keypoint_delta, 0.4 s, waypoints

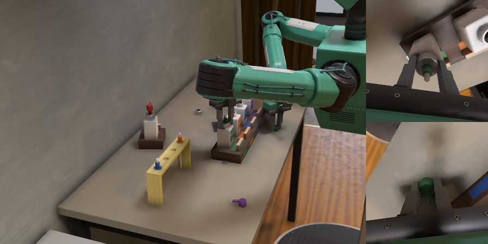R 356 851 1742, -1 100 0, -89 0 -46, 23. L 133 736 1554, 0 100 0, 87 0 49, 35. Base. Camera 867, -1 43 91, 100 3 0

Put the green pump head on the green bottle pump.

R496469496479501493521501512 L500500500516501506485501493 B500500500
